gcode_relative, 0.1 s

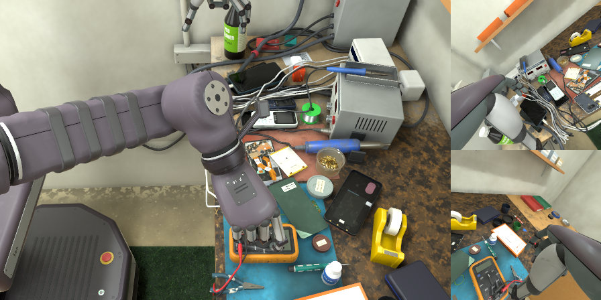R 676 -197 965, 12 7 -99, 48 -88 0, 49, tips 15 -3 140, 15 88 140, 6 35 80, -9 32 70, -22 31 63. L 610 288 1031, 0 0 -100, -100 0 0, 114, tips 15 25 137, 24 -109 141, 6 -109 141, -9 -32 70, -22 -31 63. Camera 605 -506 1549, 3 63 -78, 100 -4 1

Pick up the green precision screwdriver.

T1 G91 G1 X5.6 Y-0.5 Z-3.5 A0.0 B0.0 C-1.4 S35.4
T1 M100 (thumb) 0.0 5.2 -8.3
T1 M100 (index) 0.0 -4.5 -7.4
